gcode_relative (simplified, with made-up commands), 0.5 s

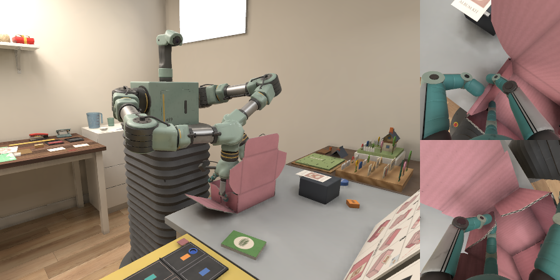R 489 -72 839, -8 3 -100, -30 95 5, 69, tips 0 -5 143, 98 57 126, -6 8 144. L 494 144 880, 47 35 -81, 83 -50 26, 48, tips 0 0 147, 17 -9 108, -69 -34 150. Base. Camera 1033 -678 1236, -70 67 -22, 69 72 1

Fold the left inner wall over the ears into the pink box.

T1 G91 G1 X0.1 Y-0.1 Z-1.0 A0.0 B0.0 C0.0 S54.4
T2 G91 G1 X-5.7 Y-4.2 Z0.1 A0.1 B0.2 C1.6 S49.0
